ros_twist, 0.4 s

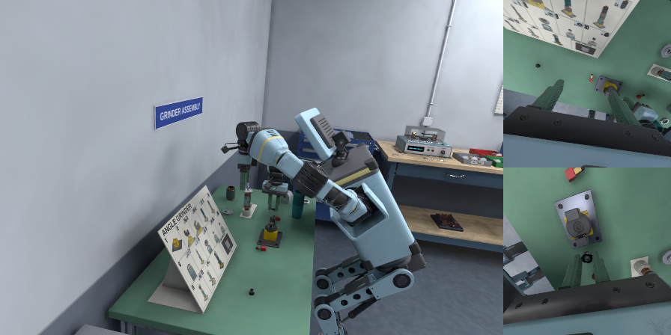R 420 108 137, 0 -1 -100, 100 -7 0, 21. L 522 311 315, -1 1 -100, 6 -100 -1, 84. Base. Camera 293 1482 755, 17 -94 -30, -98 -19 7

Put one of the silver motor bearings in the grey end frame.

right_twist: {linear: {x: -0.019, y: 0.100, z: -0.028}, angular: {x: 0.00, y: -0.01, z: 0.10}}
right_gripper: {position: 0.012}
left_twist: {linear: {x: 0.000, y: 0.000, z: 0.000}, angular: {x: 0.00, y: 0.00, z: 0.00}}
left_gripper: {position: 0.084}
cmd_vel: {linear: {x: 0.000, y: 0.000}, angular: {z: 0.000}}
